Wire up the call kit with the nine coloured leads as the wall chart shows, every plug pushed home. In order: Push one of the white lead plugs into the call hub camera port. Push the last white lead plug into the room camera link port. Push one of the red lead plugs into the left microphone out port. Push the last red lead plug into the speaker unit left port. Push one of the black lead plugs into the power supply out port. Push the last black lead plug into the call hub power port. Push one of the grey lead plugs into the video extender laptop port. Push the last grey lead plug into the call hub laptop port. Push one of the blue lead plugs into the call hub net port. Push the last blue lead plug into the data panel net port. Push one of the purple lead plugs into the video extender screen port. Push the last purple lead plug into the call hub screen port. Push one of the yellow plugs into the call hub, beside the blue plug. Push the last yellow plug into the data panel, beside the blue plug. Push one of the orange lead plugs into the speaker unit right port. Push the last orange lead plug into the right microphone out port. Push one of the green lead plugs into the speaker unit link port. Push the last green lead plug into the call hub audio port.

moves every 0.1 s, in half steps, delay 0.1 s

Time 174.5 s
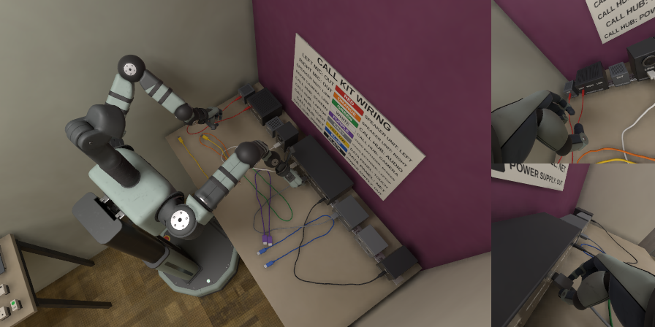C565 R532843379539589522550500414008t513524604i513553605m506538552r492536547e479745365 L443804436520598492463500407010t514477591i515445592m506463562r491466555e383709434

Rt503523491i504477490
Rt504524490i505476489
R507496505
R508496506
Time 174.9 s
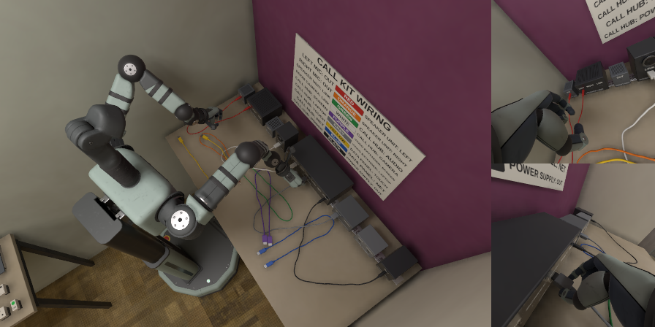C565 R532843379539589522550500414007t513525604i513553605m506538552r492536547e479745365 L443804436520598492463500407010t514477591i515445592m506463562r491466555e383709434

R510498505
R510498505
hold
R510496505
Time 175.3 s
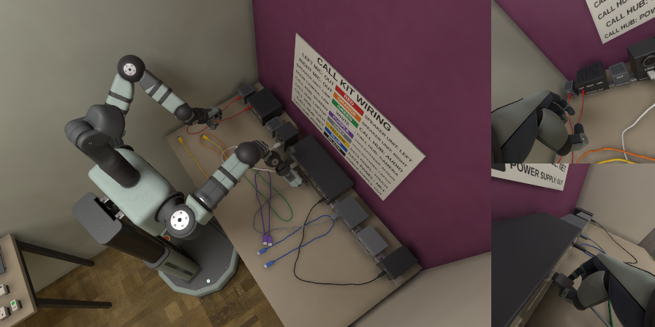C565 R532843379539589522550500413007t512525604i513553605m506538552r492536547e479746366 L443804436520598492463500407010t514477591i515445592m506463562r491466555e383709434

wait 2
R504496502
R501496499
R495496494
R488496489
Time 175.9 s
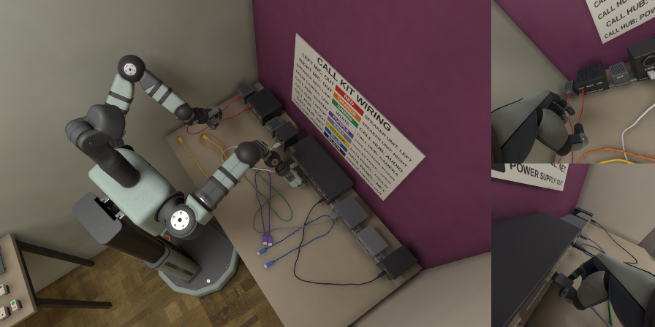C565 R531843379539589522550500414007t513525604i513553605m506538552r492536547e479745366 L443804436520598492463500407010t514477591i515445592m506463562r491466555e383709434

R485498489
R489498491t501516495i503482493r500501499
Rt500508498i502489497
hold
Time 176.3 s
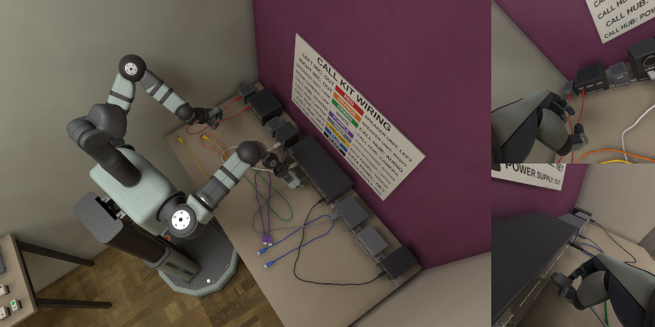C565 R530843377540589523551500414008t514525604i513553605m506538552r492536547e479743365 L444804436520598492463500407010t514477591i515445592m506463562r491466555e383709434

hold
R501500499500492500500t500510497
R504502499500482500500
R507502499500482500500
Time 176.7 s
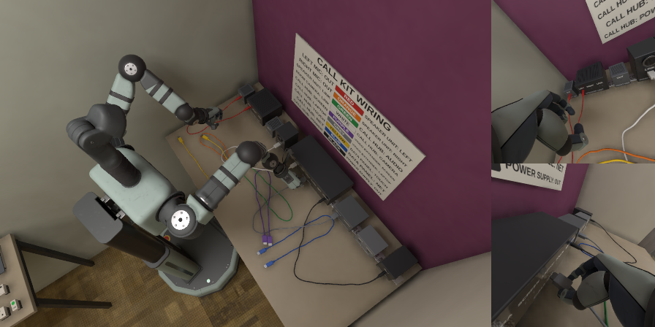C565 R530843377539589524553500415009t514524604i513552605m506538552r492537546e480743365 L443804436520598492463500407010t514477591i515445592m506463562r491466555e383709434

R508502500500488500500
R510500505
R508498506500498500500
R505498506
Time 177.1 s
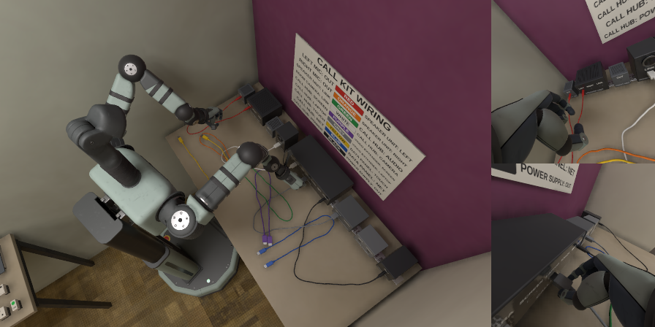C565 R532844378536589527560500420009t513524604i513552605m506538552r492537546e480743364 L443804436520598492463500407010t514477591i515445592m506463562r491466555e383709434

Rt502514496i502487495
Rt503516495i503485494
Rt503519494i503482493
Rt503522492i503480491
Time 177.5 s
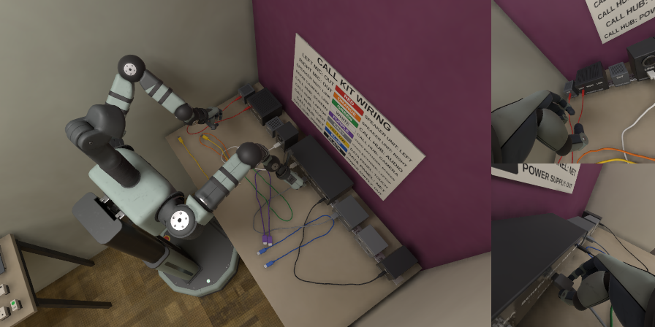C565 R532844378536589527560500420009t512524604i513552605m506538552r492537546e480743364 L443804436520598492463500407010t514477591i515445592m506463562r491466555e383709434

Rt503524491i504478490
Rt504525490i503476489
R505498509i498476488
R505498509t507523491
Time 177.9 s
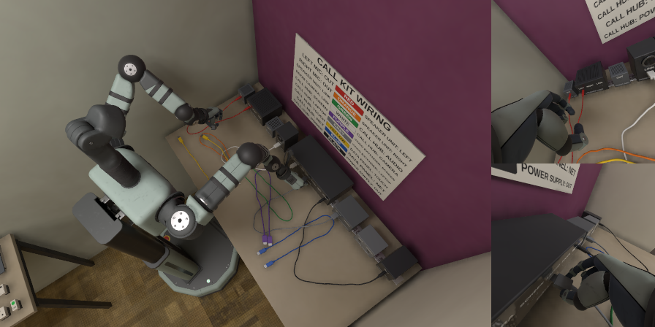C565 R532844378536589527560500420007t510525603i516552605m506538552r492537546e480743364 L443804436520598492463500407010t514477591i515445592m506463562r491466555e383709434

R504496507
Rt510524491
hold
hold
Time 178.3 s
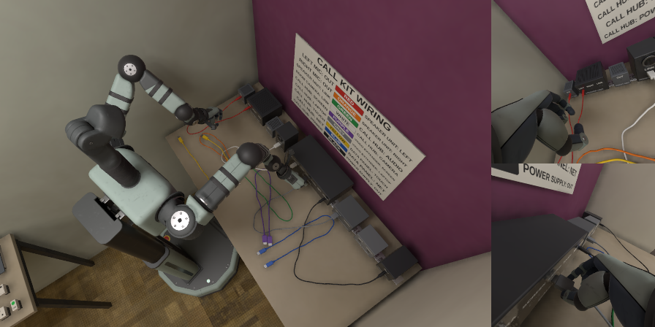C565 R533844378536589527560499420007t509525603i514552605m506538552r492537546e480743364 L443804436520598492463500407010t514477591i515445592m506463562r491466555e383709434

R498498504
R491498502t511524490i504476489
R482498495
R475498487
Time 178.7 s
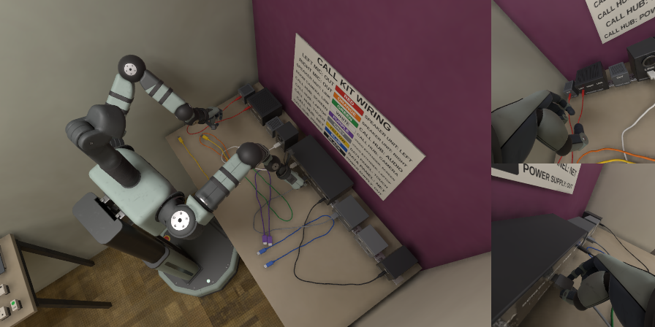C565 R532844378536589527561500420008t511525604i514552605m506538552r492537546e480743364 L443804436520598492463500407010t514477591i515445592m506463562r491466555e383709434

R477498483t504522492i504480492
R482498486t499513496i502488496
R488498492t496509498i501491497
Ri500490497
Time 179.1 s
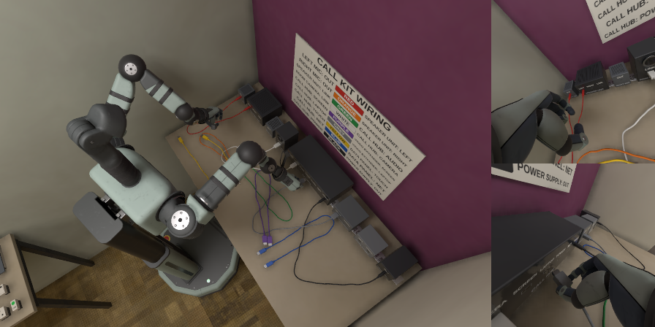C565 R528844376536589527561500421008t519525604i514553605m506538552r492537546e480741364 L443804436520598492463500407010t514477591i515445592m506463562r491466555e383709434

hold
R499500499
Rt500512497i502488497
R499498499
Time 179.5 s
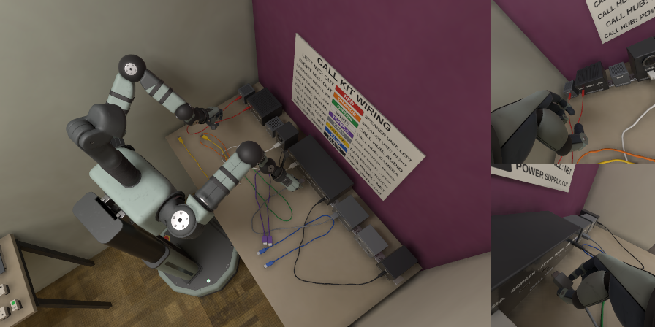C565 R527844376536589527561500420009t515524604i513553605m506538552r492537546e480741364 L443804436520598492463500407010t514477591i515445592m506463562r491466555e383709434

hold
R501496501498492504500
R507492505497486508500
R511490506495484510500t499512497i502487496
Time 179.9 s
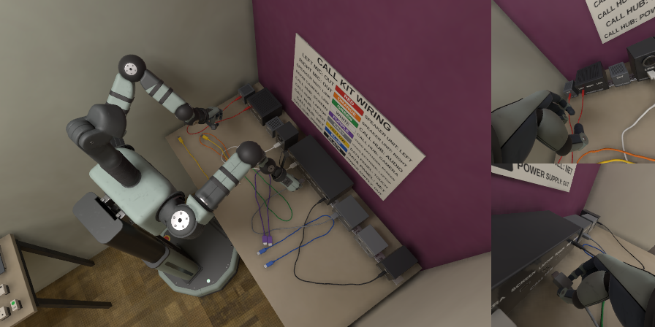C565 R528844376534590528563500422009t515524604i513553605m506538552r492537546e481741364 L443804436520598492463500407010t514477591i515445592m506463562r491466555e383709434

R512492508495484507500
R512494508498488504500
R511498506
R508498506
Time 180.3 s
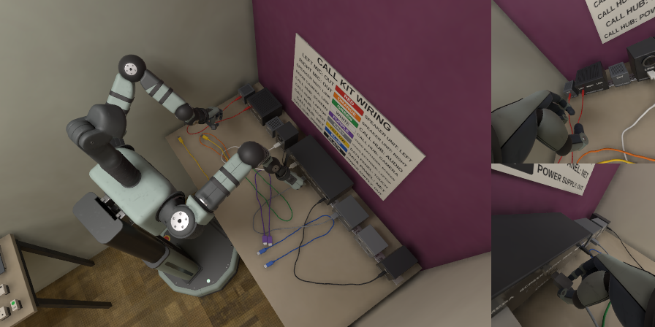C565 R530843378526592528570502429009t514524605i513553605m506538552r492537546e482738362 L443804436520598492463500407010t514477591i515445592m506463562r491466555e383709434

R507498505
R504498504
Rt502515495i503485494
R501498504t503518494i503482493
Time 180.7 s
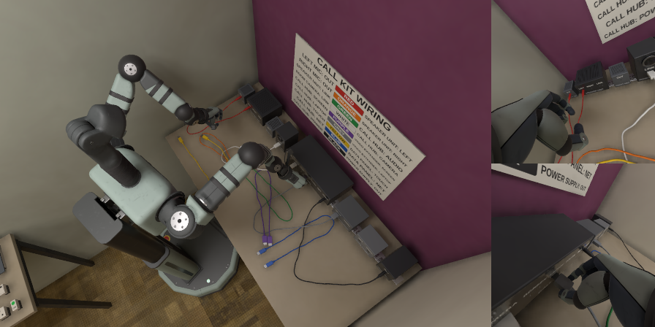C565 R532843379526592528571502429009t512524604i513553605m506538552r492537546e482739362 L443804436520598492463500407010t514477591i515445592m506463562r491466555e383709434

Rt504520493i504479491
Rt504522492i504477490
Rt505525490i505475488
Rt505526489i505474487
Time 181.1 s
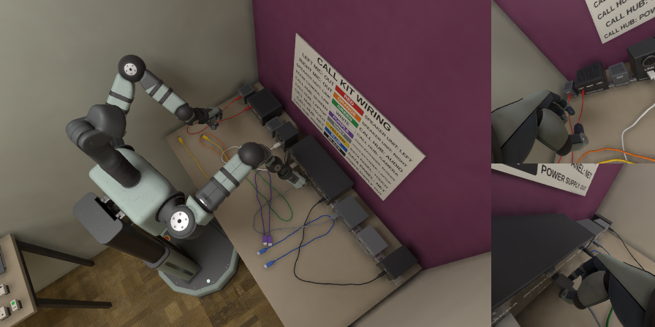C565 R532843379526592528571502429008t512525604i513553605m506538552r492537546e482739362 L443804436520598492463500407010t514477591i515445592m506463562r491466555e383709434

R504498507
R505498509
R505496509
hold
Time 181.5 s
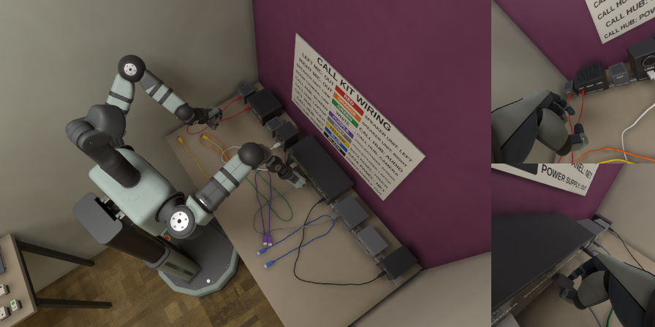C565 R532843379526593528570502429007t511525604i513553605m506538552r492537546e482739362 L443804436520598492463500407010t514477591i515445592m506463562r491466555e383709434

R505496509501500499500
hold
hold
hold
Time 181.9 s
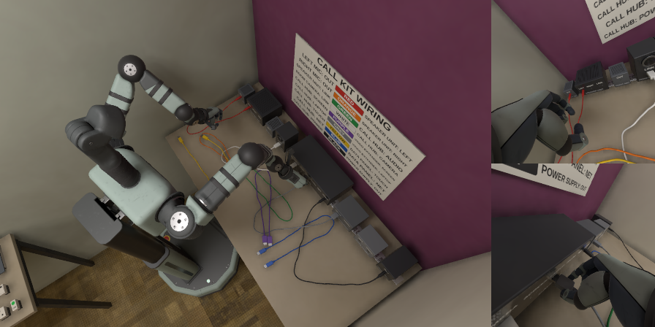C565 R533843379526593527570502429007t510526604i513553605m506538552r492537546e482739362 L443804436520598492463500407010t514477591i515445592m506463562r491466555e383709434

R497498505t508525490
R490498504
R482498498
R475496490
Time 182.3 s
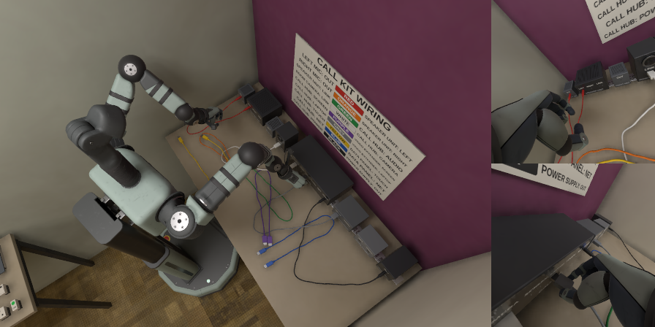C565 R531843379526592528570502429007t513525604i513553605m506538552r492537546e482739362 L444804436520598492463500407010t514477591i515445592m506463562r491466555e383709434

R474498486t504522491i504477489
R480498486t503514495i502484494
R488498492t502511497i502488496
R495498497t501512497
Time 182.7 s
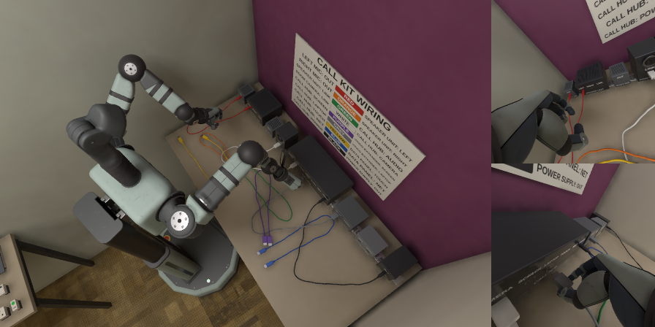C565 R527843377526592528571502429008t515524604i513552605m506538552r492537546e482737362 L443804436520598492463500407010t514477591i515445592m506463562r491466555e383709434

Rt500512497
Rt499513496i501489496
hold
hold
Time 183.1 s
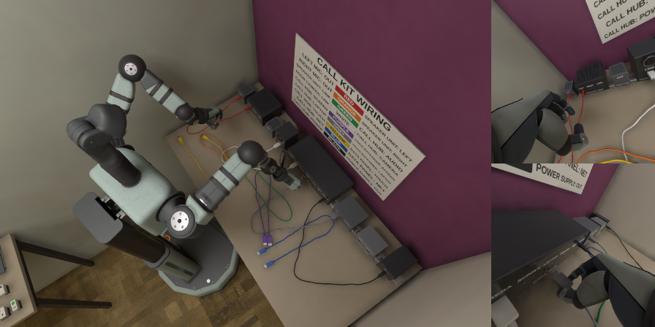C565 R527843377526592528571502429009t515524604i513552605m506538552r492537546e481737362 L444804436520598492463500407010t514477591i515445592m506463562r491466555e383709434

hold
R508500500499508501500
R518500502497514503500
R518500505497510503500
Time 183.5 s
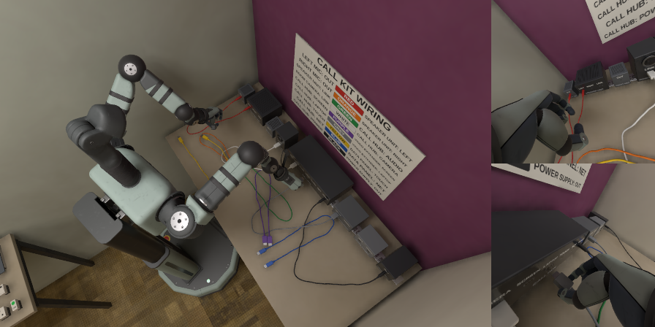C565 R528843377526593527568502426009t514524604i513553605m506538552r492537546e481738362 L443804436520598492463500407010t514477591i515445592m506463562r491466555e383709434

R514500506
R512498508
R508498506
R505498503
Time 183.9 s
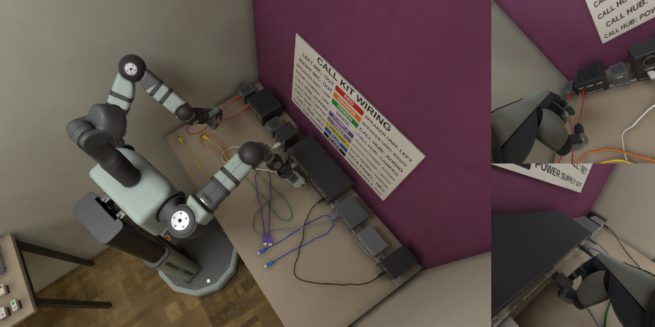C565 R532843379526593525565502424009t514524604i513553605m506538552r492537546e482740362 L443804436520598492463500407010t514477591i515445592m506463562r491466555e383709434

Rt501513496i502486495
R503498503t502516495i503483494
Rt502519494i503481493
Rt503521492i504478491
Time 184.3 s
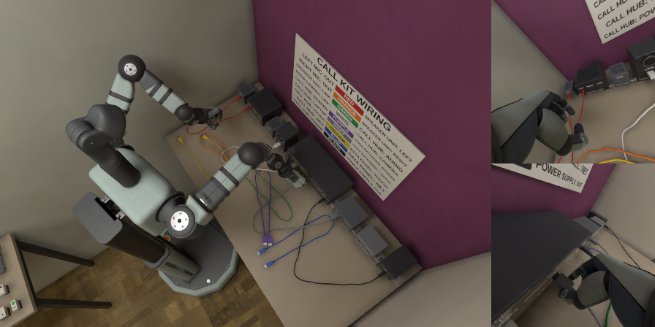C565 R532843379526593524565502424008t513524604i513553605m506538552r492537546e482740362 L443804436520598492463500407010t514477591i515445592m506463562r491466555e383709434

Rt503524491i504476489
Rt504529487i506471485
R502496506t505531486i506469483
R505496509i505468482
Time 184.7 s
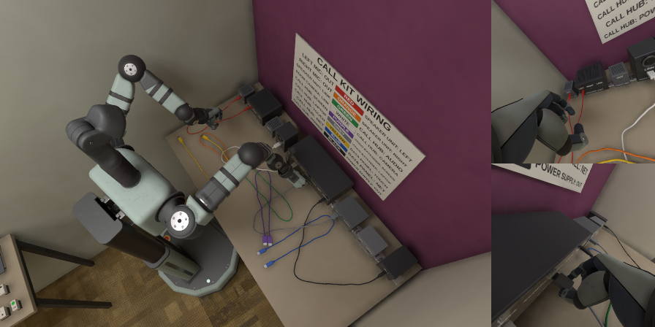C565 R532843379526593524565501424007t512525604i514553605m506538552r492537546e482740362 L443804436520598492463500407010t514477591i515445592m506463562r491466555e383709434

R508498512
R509498513t506531485
R510496518
R512496519
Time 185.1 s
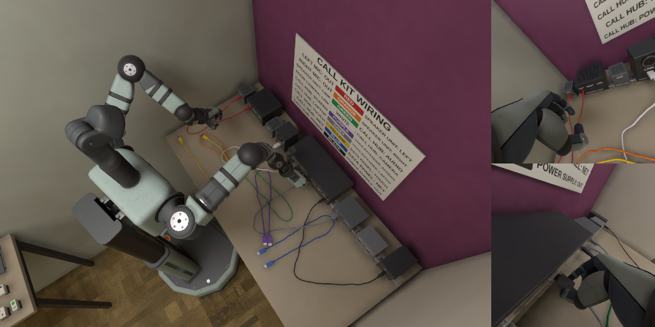C565 R533843379526594524565501424007t511526604i513553605m506538552r492537546e481741363 L443804435520598492463500407010t514477591i515445592m506463562r491466555e383709434

R513496521
R514496522
Rt506531485i507468483
hold
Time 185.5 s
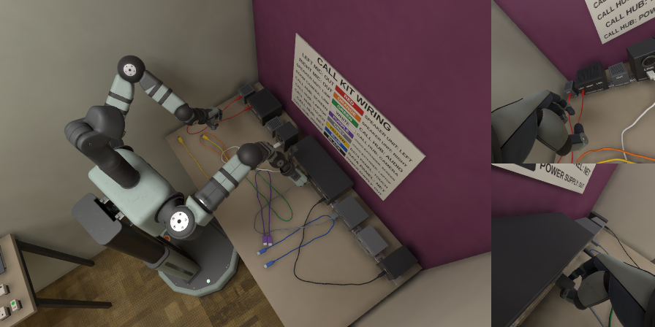C565 R534843380526594523565501424007t510526604i513553605m506538552r492537546e481742363 L443804435520598492463500407010t514477591i515445592m506463562r491466555e383709434

hold
R509494516
R509494519
R509492519
hold
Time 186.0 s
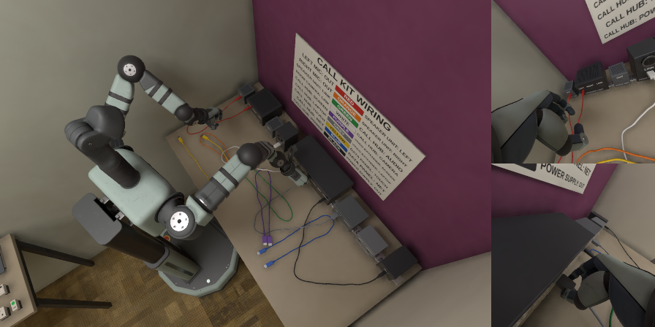C565 R534843380526594523564501423007t509526604i513554605m506538552r492537546e481743363 L443804435520598492463500407010t514477591i515445592m506463562r491466555e383709434

R507492520
R507492520
R509492522
R509494519
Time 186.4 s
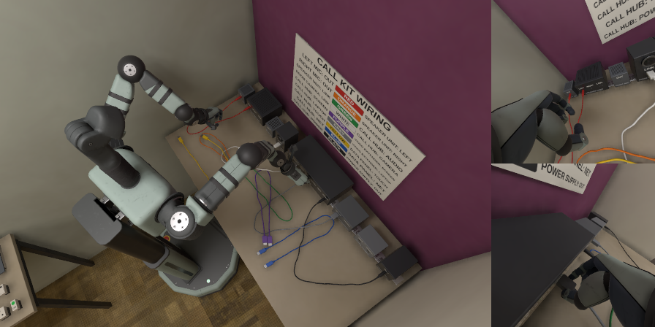C565 R534843381526594523564501423007t509527603i513554605m506538552r492537546e481743363 L443804435520598492463500407010t514477591i515445592m506463562r491466555e383709434

hold
R510494518
R510492518
hold
R510492520
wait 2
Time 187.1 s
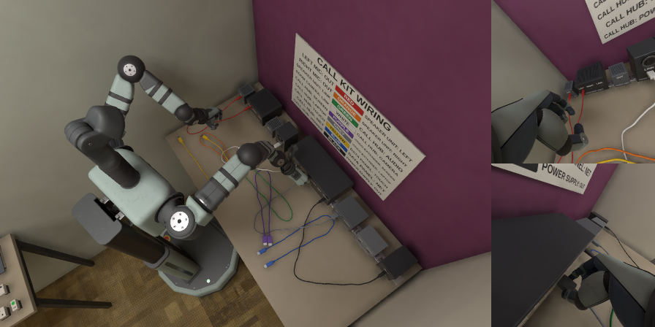C565 R535843381526594523564501423007t507527603i512554605m506538552r492537546e481743364 L443804435520598492463500407010t514477591i515445592m506463562r491466555e383709434

hold
R508492515504498499500t505518494i504480493 L491500508500490500500
R504492510503498500500t500502500i500498500 L482500516500478500500
R501492507500496500500t500499500i500501500 L470500527500462500500
R499494501499496501500 L457500536500448500500
